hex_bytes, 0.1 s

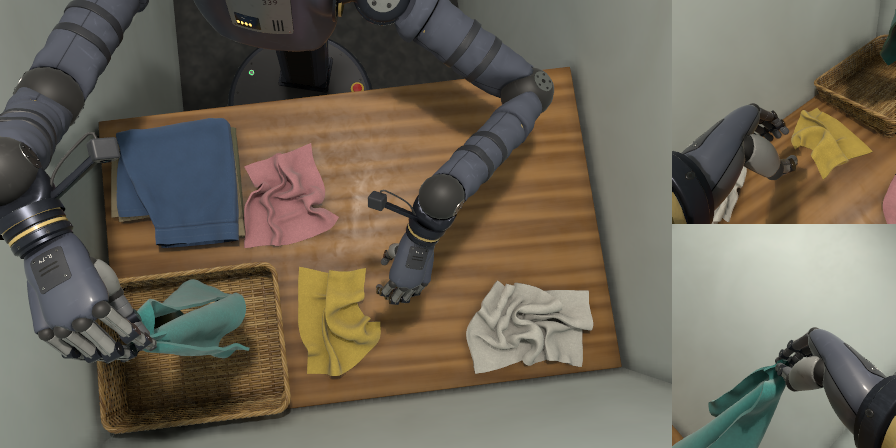R -222 558 -72, 36 71 -60, 37 -70 -61, 0, tips 19 48 121, 23 61 127, 3 54 125, -12 50 122, -28 51 109. L 96 950 -6, -26 96 -13, 11 17 98, 38, tips 16 -22 124, 21 -74 125, 4 -76 125, -13 -78 122, -28 -80 110. Base. Camera 1169, 0 100 10, 100 0 0

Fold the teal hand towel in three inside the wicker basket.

800800800800800800FFF80080080080080080080080080080080080080080080087B79378C8098E27DE892800800800800800800800800800800800800800800800800800800
